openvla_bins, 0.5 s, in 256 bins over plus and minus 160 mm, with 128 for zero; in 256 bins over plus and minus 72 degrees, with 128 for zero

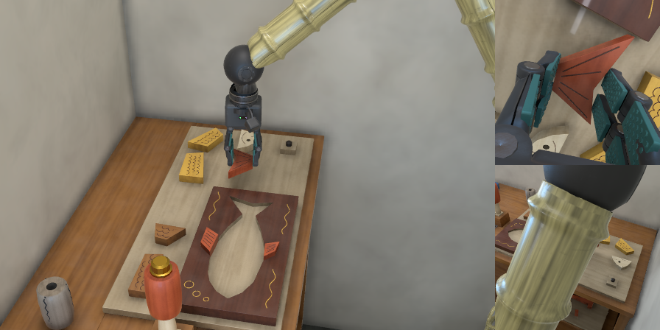R -10 -25 1428, -1 81 58, -100 -2 1, 46. Base. Camera 906, 0 -81 -58

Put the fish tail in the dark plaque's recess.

136 156 85 128 196 177 82 128 128 128
